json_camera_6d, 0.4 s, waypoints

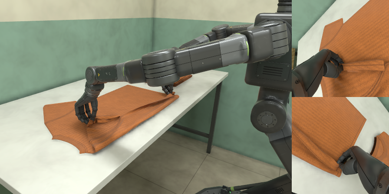R 141 -24 1284, 32 94 12, -77 18 61, 0, tips 8 49 120, 20 55 125, 4 62 126, -12 52 122, -28 54 110. L -229 96 953, 15 96 26, 82 3 -57, 0, tips 16 -49 120, 23 -60 125, 4 -57 124, -12 -53 122, -27 -56 109. Base. Camera 481, 3 -93 -37
{"right": {"position": [0.141, -0.024, 1.284], "rotation": [-0.553, 0.293, -0.780, -0.768, 0.183, 0.613], "gripper": 0.000, "thumb": [0.008, 0.049, 0.120], "index": [0.020, 0.055, 0.125], "middle": [0.004, 0.062, 0.126], "ring": [-0.012, 0.052, 0.122], "little": [-0.028, 0.054, 0.110]}, "left": {"position": [-0.229, 0.096, 0.953], "rotation": [0.553, -0.293, 0.780, 0.820, 0.028, -0.571], "gripper": 0.000, "thumb": [0.016, -0.049, 0.120], "index": [0.023, -0.060, 0.125], "middle": [0.004, -0.057, 0.124], "ring": [-0.012, -0.053, 0.122], "little": [-0.027, -0.056, 0.109]}, "base": [0.000, 0.000, 0.000]}

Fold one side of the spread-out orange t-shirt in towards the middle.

{"right": {"position": [0.141, -0.023, 1.284], "rotation": [-0.552, 0.291, -0.782, -0.768, 0.189, 0.612], "gripper": 0.000, "thumb": [0.019, 0.073, 0.107], "index": [0.020, 0.037, 0.117], "middle": [0.004, 0.048, 0.121], "ring": [-0.012, 0.053, 0.122], "little": [-0.028, 0.054, 0.110]}, "left": {"position": [-0.230, 0.098, 0.953], "rotation": [0.552, -0.291, 0.781, 0.822, 0.032, -0.569], "gripper": 0.000, "thumb": [0.019, -0.071, 0.107], "index": [0.020, -0.040, 0.117], "middle": [0.005, -0.050, 0.121], "ring": [-0.012, -0.053, 0.122], "little": [-0.027, -0.056, 0.109]}, "base": [0.000, 0.000, 0.000]}
